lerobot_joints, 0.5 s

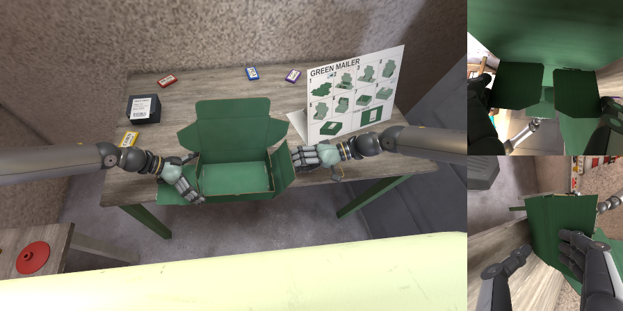R joints 66 66 -110 88 -17 47 35, 457 -246 891, 3 88 -48, 3 48 88, 45, tips 0 -32 145, 23 30 147, 0 30 146, -23 30 146. L joints 69 46 -116 92 -13 25 -43, 465 70 852, -4 -80 -59, 100 -3 -3, 126, tips 0 95 131, 23 -87 137, 0 -91 135, -23 -93 134. Torso joints 828. Base. Head -6 58. Camera 123 -8 1540, 52 -5 -85, -10 -100 0
{"right_j1.pos": 65.9, "right_j2.pos": 66.0, "right_j3.pos": -110.5, "right_j4.pos": 87.8, "right_j5.pos": -17.1, "right_j6.pos": 47.2, "right_j7.pos": 34.6, "right_grip.pos": 35, "right_thumb_x.pos": 0.0, "right_thumb_y.pos": -31.9, "right_thumb_z.pos": 145.0, "right_index_x.pos": 23.0, "right_index_y.pos": 30.5, "right_index_z.pos": 146.8, "right_middle_x.pos": 0.0, "right_middle_y.pos": 30.5, "right_middle_z.pos": 146.3, "right_ring_x.pos": -23.0, "right_ring_y.pos": 30.5, "right_ring_z.pos": 146.3, "left_j1.pos": 69.5, "left_j2.pos": 45.5, "left_j3.pos": -116.3, "left_j4.pos": 92.1, "left_j5.pos": -13.2, "left_j6.pos": 25.0, "left_j7.pos": -43.2, "left_grip.pos": 100, "left_thumb_x.pos": 0.0, "left_thumb_y.pos": 94.9, "left_thumb_z.pos": 131.1, "left_index_x.pos": 23.0, "left_index_y.pos": -87.3, "left_index_z.pos": 137.1, "left_middle_x.pos": 0.0, "left_middle_y.pos": -90.7, "left_middle_z.pos": 135.3, "left_ring_x.pos": -23.0, "left_ring_y.pos": -93.0, "left_ring_z.pos": 134.0, "t1.pos": 828.1, "forward.pos": 0.0, "left.pos": 0.0, "turn_left.pos": 0.0, "pan.pos": -5.7, "tilt.pos": 58.3}

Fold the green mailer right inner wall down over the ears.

{"right_j1.pos": 65.0, "right_j2.pos": 63.4, "right_j3.pos": -107.7, "right_j4.pos": 93.8, "right_j5.pos": -17.1, "right_j6.pos": 38.4, "right_j7.pos": 38.2, "right_grip.pos": 46, "right_thumb_x.pos": 0.0, "right_thumb_y.pos": -38.5, "right_thumb_z.pos": 145.0, "right_index_x.pos": 23.0, "right_index_y.pos": 39.7, "right_index_z.pos": 146.7, "right_middle_x.pos": 0.0, "right_middle_y.pos": 36.3, "right_middle_z.pos": 146.3, "right_ring_x.pos": -23.0, "right_ring_y.pos": 36.3, "right_ring_z.pos": 146.3, "left_j1.pos": 69.4, "left_j2.pos": 45.5, "left_j3.pos": -116.3, "left_j4.pos": 92.0, "left_j5.pos": -13.2, "left_j6.pos": 24.9, "left_j7.pos": -43.3, "left_grip.pos": 100, "left_thumb_x.pos": 0.0, "left_thumb_y.pos": 93.8, "left_thumb_z.pos": 132.5, "left_index_x.pos": 23.0, "left_index_y.pos": -87.3, "left_index_z.pos": 137.0, "left_middle_x.pos": 0.0, "left_middle_y.pos": -89.1, "left_middle_z.pos": 135.8, "left_ring_x.pos": -23.0, "left_ring_y.pos": -94.5, "left_ring_z.pos": 133.8, "t1.pos": 828.0, "forward.pos": 0.1, "left.pos": -0.1, "turn_left.pos": 0.0, "pan.pos": -5.9, "tilt.pos": 58.3}
